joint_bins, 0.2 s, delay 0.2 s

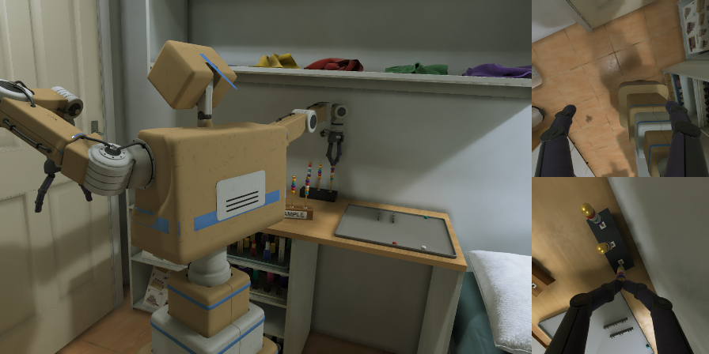R joints -15 109 -72 17 -45 92 151, 41 -815 181, 0 0 -100, -18 -98 0, 0, tips 0 -5 146, 0 10 147. L joints 122 25 -106 97 -84 25 -110, 409 217 136, 0 0 -100, 0 -100 0, 126, tips 0 75 146, 0 -74 147. Torso joints 387. Base. Camera -703 688 521, 58 -77 -25, -79 -61 5

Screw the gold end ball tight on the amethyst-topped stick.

129 130 126 129 127 130 127 31 128 127 128 128 128 128 128 129 128 128 128 128 128 255 128 128 128 128 128 128 128 128 128 128
